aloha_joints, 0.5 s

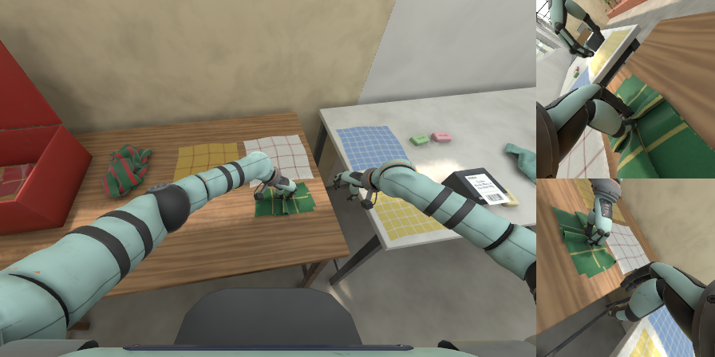R joints 25 55 -40 102 66 -56 25, 458 -240 893, 0 0 -100, 84 54 0, 39, tips 13 13 104, 18 65 106, 3 66 106. L joints 58 5 -67 38 107 -52 -48, 485 -64 813, 0 0 -100, -9 100 0, 0, tips 12 -28 104, 18 -42 105, 5 -39 103. Torso joints 353. Base. Head 0 52. Camera 84 -1 1475, 59 0 -80, 0 -100 0
[1.010, 0.092, -1.162, 0.664, 1.872, -0.900, -0.834, 0.00, 0.012, -0.028, 0.104, 0.018, -0.042, 0.105, 0.005, -0.039, 0.103, 0.438, 0.952, -0.699, 1.787, 1.145, -0.985, 0.431, 0.49, 0.013, 0.013, 0.104, 0.018, 0.065, 0.106, 0.003, 0.066, 0.106, 0.353, 0.000, 0.000, 0.000, 0.000, 0.902]

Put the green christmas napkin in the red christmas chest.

[1.009, 0.114, -1.170, 0.710, 1.860, -0.901, -0.799, 0.00, 0.016, -0.054, 0.092, 0.015, -0.023, 0.095, 0.004, -0.032, 0.101, 0.438, 0.953, -0.699, 1.789, 1.144, -0.986, 0.432, 0.49, 0.013, 0.014, 0.104, 0.018, 0.065, 0.106, 0.003, 0.065, 0.106, 0.352, 0.000, 0.000, 0.000, 0.001, 0.902]
